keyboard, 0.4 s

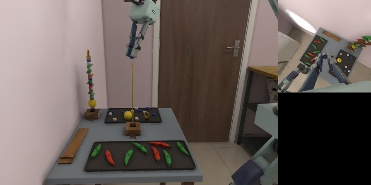R -26 74 734, -29 91 -30, -72 0 69, 17. Camera 1170, 0 30 95, 100 0 0

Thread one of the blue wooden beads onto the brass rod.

> f10 x6
